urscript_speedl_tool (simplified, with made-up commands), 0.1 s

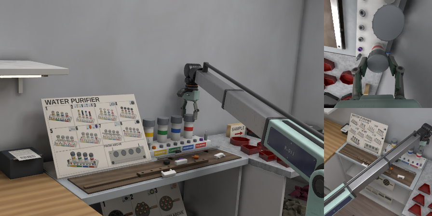R 157 354 1840, -1 100 0, -81 0 59, 55. Base. Camera 495, 1 17 99, 100 -6 0

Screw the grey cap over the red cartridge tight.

speedl(in_tool([0.007, 0.000, 0.001, 0.03, 0.02, 0.00]), a=5)
rq_move(133)
set_base([0.000, 0.000, 0.00])
